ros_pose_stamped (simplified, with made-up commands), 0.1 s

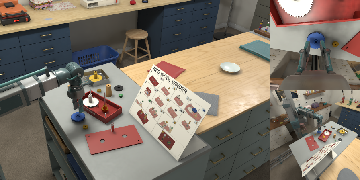R 295 -512 67, 1 0 -100, -81 -58 0, 31. Base. Camera -911 -515 986, 80 -20 -56, -22 -98 4
pose: {position: {x: 0.2955, y: -0.5116, z: 0.0666}, orientation: {x: -0.890, y: 0.456, z: -0.004, w: 0.000}}
gripper: {position: 0.0311}
base: {forward: 0.0000, left: 0.0000, turn_left: 0.000}

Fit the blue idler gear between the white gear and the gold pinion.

pose: {position: {x: 0.2875, y: -0.5066, z: 0.0558}, orientation: {x: -0.889, y: 0.458, z: 0.000, w: -0.003}}
